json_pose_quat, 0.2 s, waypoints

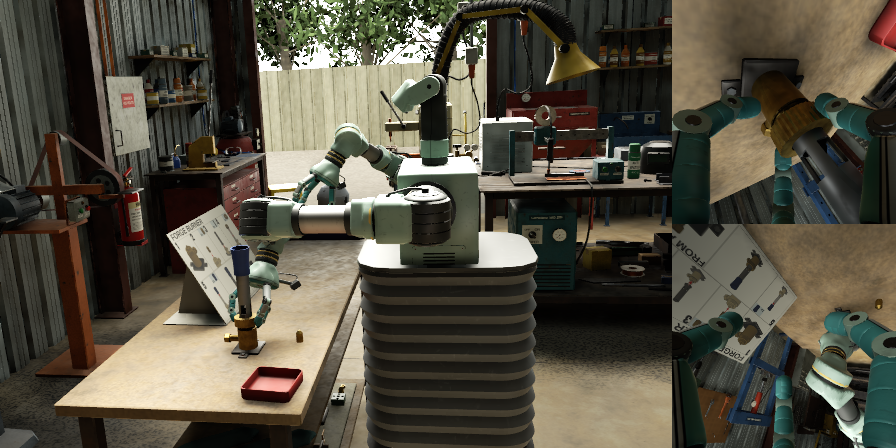R 405 -306 296, 53 31 -79, -47 88 3, 81, tips 0 -49 147, 42 24 147, -42 24 147. L 494 28 73, 18 54 -82, -69 67 29, 58, tips 0 39 147, 28 -16 146, -34 -21 147. Base. Camera 22 1475 653, 16 -96 -22, -99 -15 -5
{"right": {"position": [0.405, -0.306, 0.296], "rotation": [0.311, -0.225, 0.919, 0.092], "gripper": 0.081, "thumb": [0.000, -0.049, 0.147], "index": [0.042, 0.024, 0.147], "middle": [-0.042, 0.024, 0.147]}, "left": {"position": [0.494, 0.028, 0.073], "rotation": [0.189, -0.337, 0.893, 0.233], "gripper": 0.058, "thumb": [0.000, 0.039, 0.147], "index": [0.028, -0.016, 0.146], "middle": [-0.034, -0.021, 0.147]}, "base": [0.000, 0.000, 0.000]}

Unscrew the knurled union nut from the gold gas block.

{"right": {"position": [0.409, -0.282, 0.301], "rotation": [0.299, -0.263, 0.913, 0.082], "gripper": 0.082, "index": [0.041, 0.025, 0.147], "middle": [-0.041, 0.025, 0.147]}, "left": {"position": [0.494, 0.029, 0.074], "rotation": [0.190, -0.335, 0.893, 0.233], "gripper": 0.044, "thumb": [0.000, 0.033, 0.145], "index": [0.027, -0.016, 0.145], "middle": [-0.029, -0.015, 0.146]}}
